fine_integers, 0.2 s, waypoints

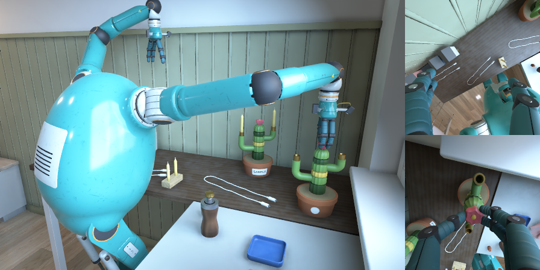R 458 -609 999, 1 0 -100, -83 -56 -1, 23, tips 0 -20 145, 12 20 146, -12 20 146. L 400 186 1256, 0 0 -100, -28 -96 0, 126, tips 0 75 145, 12 -74 147, -12 -74 147. Base. Camera -512 -925 1319, 71 64 -30, 67 -75 -1
45807,-60861,99869,-27676,14711,-116,2300,0,-2004,14478,1152,2019,14613,-1151,1993,14626,40015,18624,125623,-31071,4469,-63,12610,0,7513,14545,1152,-7407,14654,-1151,-7407,14654,0,0,0

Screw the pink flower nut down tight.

45789,-60965,99976,-24159,20013,-134,774,0,-404,13879,1152,672,14166,-1152,681,14202,40005,18626,125621,-31071,4469,-63,12610,0,7515,14544,1151,-7407,14654,-1152,-7407,14654,3,1,0
